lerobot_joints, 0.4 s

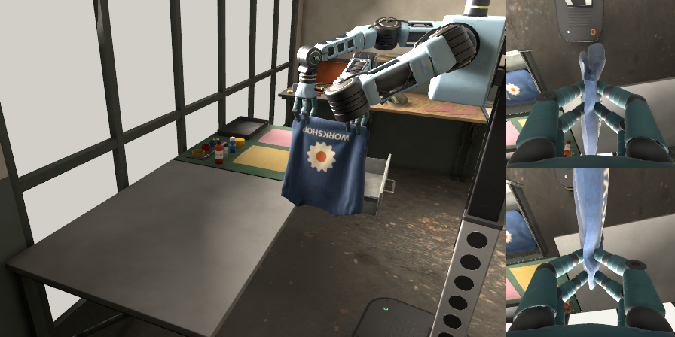R joints 92 -15 -114 45 -71 74 147, 513 94 1113, 0 0 -100, 0 100 0, 3, tips 19 -10 128, 19 10 129, -19 10 128, -19 -9 128. L joints 54 39 -72 130 65 -103 -7, 324 94 1112, 0 0 -100, 1 100 0, 3, tips 18 11 128, 19 -8 128, -19 -9 129, -19 10 129. Torso joints 919. Base. Camera -52 1346 1512, 48 -78 -40, -84 -54 3
{"right_j1.pos": 92.5, "right_j2.pos": -15.0, "right_j3.pos": -113.9, "right_j4.pos": 45.4, "right_j5.pos": -70.6, "right_j6.pos": 74.5, "right_j7.pos": 147.5, "right_grip.pos": 3, "right_thumb_x.pos": 19.0, "right_thumb_y.pos": -9.6, "right_thumb_z.pos": 128.1, "right_index_x.pos": 18.6, "right_index_y.pos": 9.9, "right_index_z.pos": 129.0, "right_middle_x.pos": -18.6, "right_middle_y.pos": 10.3, "right_middle_z.pos": 128.2, "right_ring_x.pos": -18.6, "right_ring_y.pos": -8.8, "right_ring_z.pos": 128.3, "left_j1.pos": 54.4, "left_j2.pos": 38.9, "left_j3.pos": -72.0, "left_j4.pos": 129.7, "left_j5.pos": 65.0, "left_j6.pos": -102.6, "left_j7.pos": -6.7, "left_grip.pos": 3, "left_thumb_x.pos": 17.8, "left_thumb_y.pos": 11.0, "left_thumb_z.pos": 128.4, "left_index_x.pos": 18.6, "left_index_y.pos": -8.2, "left_index_z.pos": 128.3, "left_middle_x.pos": -18.6, "left_middle_y.pos": -8.6, "left_middle_z.pos": 128.6, "left_ring_x.pos": -18.6, "left_ring_y.pos": 10.2, "left_ring_z.pos": 128.7, "t1.pos": 918.9, "forward.pos": 0.0, "left.pos": 0.0, "turn_left.pos": 0.0}

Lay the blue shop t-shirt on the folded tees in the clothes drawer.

{"right_j1.pos": 92.5, "right_j2.pos": -15.0, "right_j3.pos": -113.9, "right_j4.pos": 45.4, "right_j5.pos": -70.6, "right_j6.pos": 74.5, "right_j7.pos": 147.3, "right_grip.pos": 0, "right_thumb_x.pos": 18.3, "right_thumb_y.pos": 12.2, "right_thumb_z.pos": 115.5, "right_index_x.pos": 18.6, "right_index_y.pos": -25.1, "right_index_z.pos": 103.6, "right_middle_x.pos": -18.6, "right_middle_y.pos": -23.2, "right_middle_z.pos": 104.2, "right_ring_x.pos": -18.6, "right_ring_y.pos": 24.6, "right_ring_z.pos": 104.2, "left_j1.pos": 54.4, "left_j2.pos": 38.9, "left_j3.pos": -72.0, "left_j4.pos": 129.7, "left_j5.pos": 65.0, "left_j6.pos": -102.7, "left_j7.pos": -6.5, "left_grip.pos": 0, "left_thumb_x.pos": 18.6, "left_thumb_y.pos": -11.7, "left_thumb_z.pos": 115.5, "left_index_x.pos": 18.6, "left_index_y.pos": 25.3, "left_index_z.pos": 104.2, "left_middle_x.pos": -18.6, "left_middle_y.pos": 25.2, "left_middle_z.pos": 103.6, "left_ring_x.pos": -18.6, "left_ring_y.pos": -25.0, "left_ring_z.pos": 103.5, "t1.pos": 918.9, "forward.pos": 8.4, "left.pos": -111.7, "turn_left.pos": 4.0}
